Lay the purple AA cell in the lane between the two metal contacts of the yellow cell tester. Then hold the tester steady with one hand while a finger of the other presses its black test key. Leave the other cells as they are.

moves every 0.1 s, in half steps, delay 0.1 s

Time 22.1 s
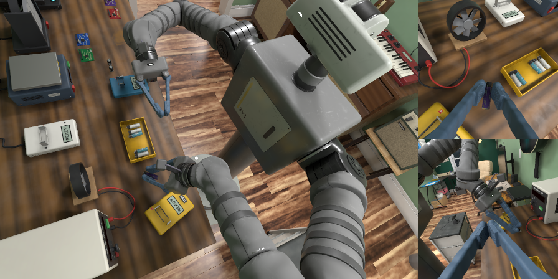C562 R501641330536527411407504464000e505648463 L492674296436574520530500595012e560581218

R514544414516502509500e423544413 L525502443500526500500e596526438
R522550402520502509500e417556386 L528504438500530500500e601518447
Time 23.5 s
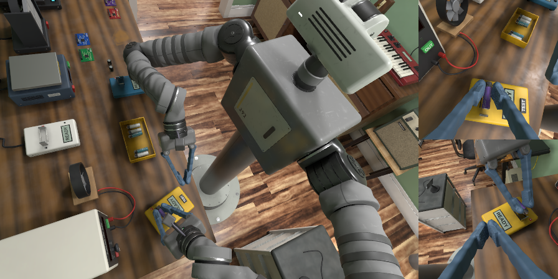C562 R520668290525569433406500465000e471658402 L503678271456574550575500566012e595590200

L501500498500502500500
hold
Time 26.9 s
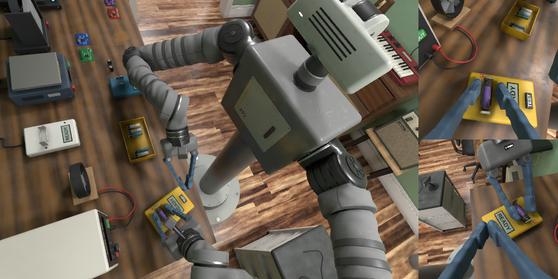C562 R522672286525571434406500465000e471660397 L504685270456573552576500565021e597600197

R515556467
R508548482
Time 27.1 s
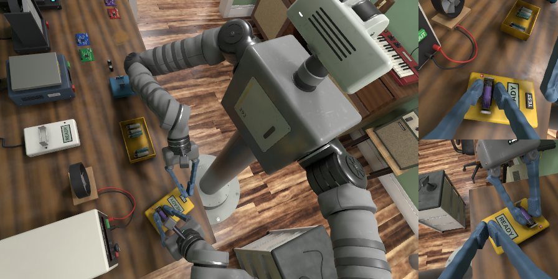C562 R524678281525571434406500465000e473664393 L504685270456573551576500565020e596600197

R504538491
R501532498
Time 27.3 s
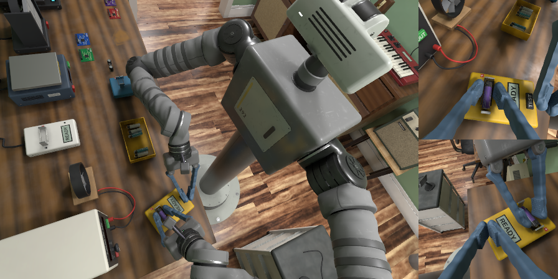C562 R525681280525571434406500465000e474665392 L504685270456574551576500565019e596599197

R498526499
hold
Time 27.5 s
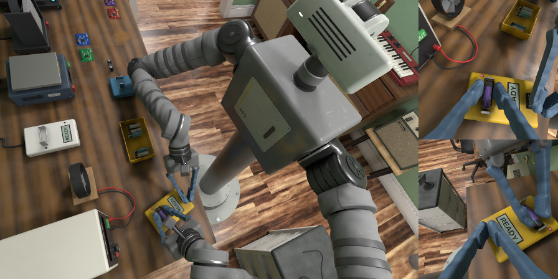C562 R525683279525571434406500465000e475667393 L504685270456574551576500565019e596599197

R499508502
R499494502
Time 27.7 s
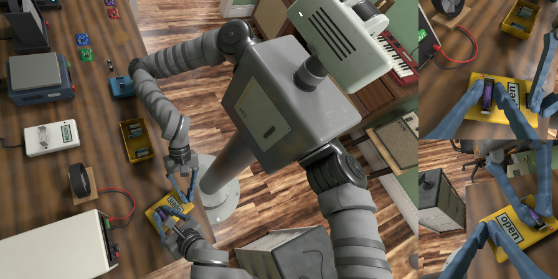C562 R525684279525570433406500465000e476668394 L504685270456574551576500565019e596599197

R499478502
R496458509 L501504503
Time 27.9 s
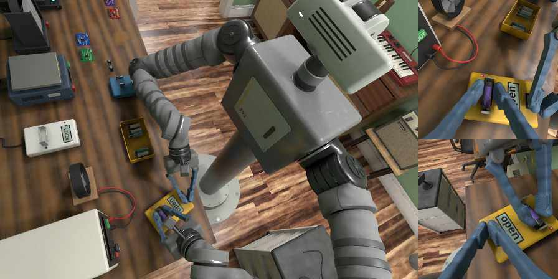C562 R525684279525570433406500465000e475667394 L504685270456574551576500565019e596599197

R494444517 L501500503e503512497
R493454516 Le505514498
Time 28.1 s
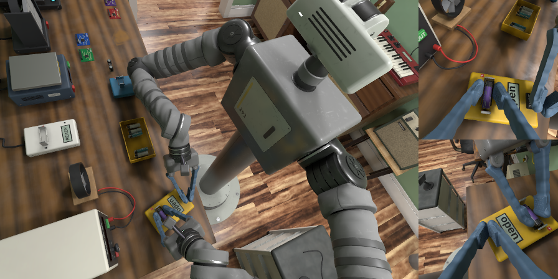C562 R525682280525571434406500465000e474666393 L504685270456574551576500565019e596599197

hold
hold
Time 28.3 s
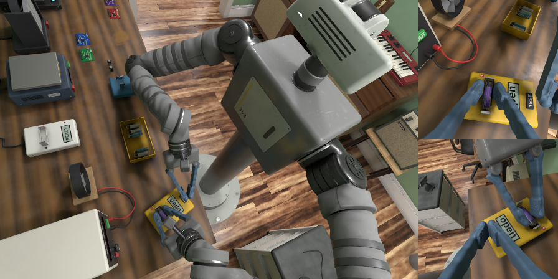C562 R524677282525571434406500465000e473663393 L504685270456574551576500565019e597601197

hold
hold
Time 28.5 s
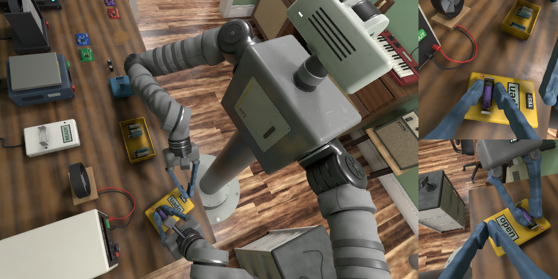C562 R524676282525571434406500465000e472663393 L504685270456574551576500565019e597601197

hold
R492480514500500500540 L500500500500500500540
R482462529500500500540 L501494498500500500540e508510497
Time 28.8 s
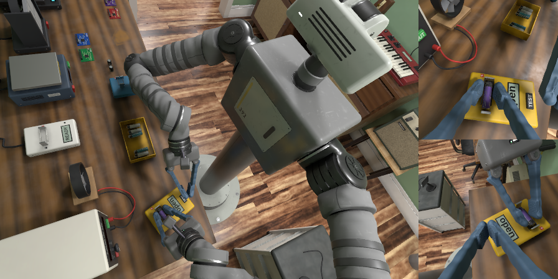C562 R524676282525571434406500465000e472663393 L504685270456574551576500565019e597601197

R469444550500500500540 L504470495500500500540e524508495
R456438564500500500540 L509438489500500500540
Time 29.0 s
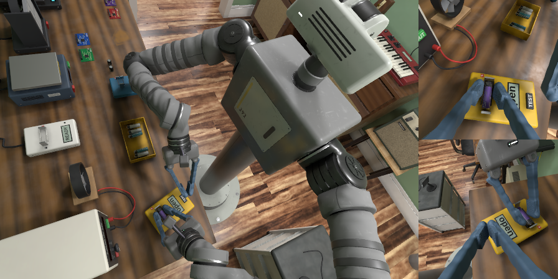C562 R523674284525571434406500465000e471661395 L504685270456574551576500565019e597601197

R446438577500500500540 L521406472500500500540
R439442582500500500540 L534394458500500500523
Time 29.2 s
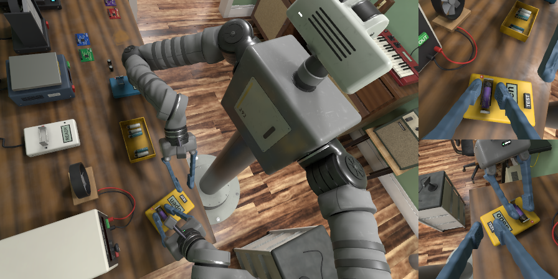C562 R520669288524571434406500465034e470658400 L505681270456574551576500565037e600602196

R435448585500500500540 L541402453
R434454582500500500536 L541422457
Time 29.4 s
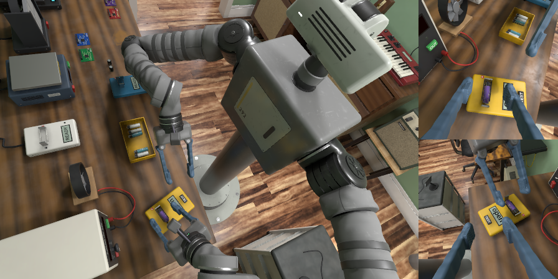C562 R515664295524571433406500465064e469654408 L507672267456574551576501565059e606600196

R440462574 L528450471
R451472559e517472575
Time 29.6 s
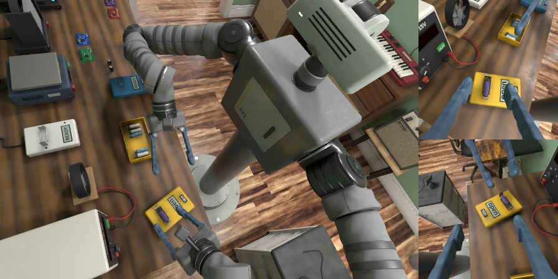C562 R508659303524570433406500465100e470648421 L511664262456574551576501565060e616600196

R469482539 L505490494501502498500
hold
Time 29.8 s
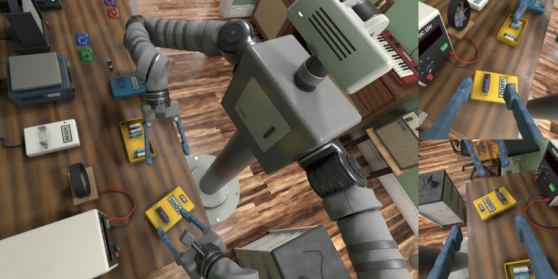C562 R505657307524570433406500465100e471647424 L512662261456574551576501565060e617600196

hold
hold
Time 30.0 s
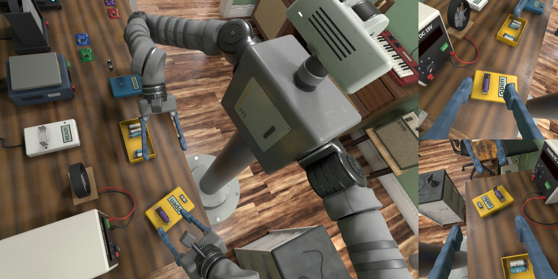C562 R503656310524570433406500465100e472646427 L512662261456574551576500565060e617600196

hold
hold
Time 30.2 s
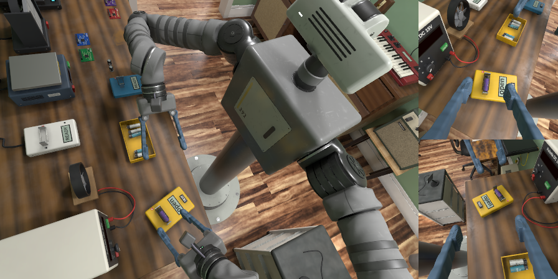C562 R503656310524571433406500465100e472646427 L512662261457574551576500565060e617600196

hold
hold
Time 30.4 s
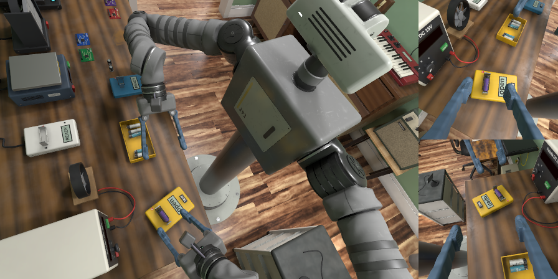C562 R503656310524571433406500465100e472646427 L512662261457574551576500565060e617600196

hold
hold
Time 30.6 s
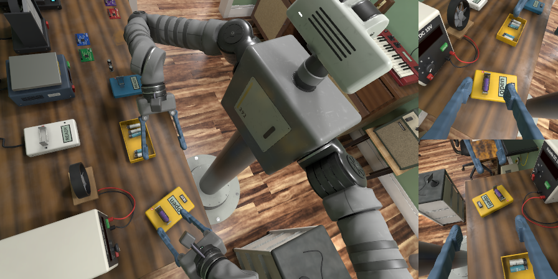C562 R503656310524571433406500465100e472646427 L512662261457574551576500565060e617600196

hold
hold
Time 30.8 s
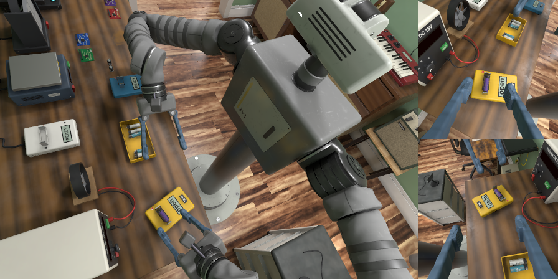C562 R503656310524571434406500465100e472646427 L512662261457574551576500565060e617600196

done
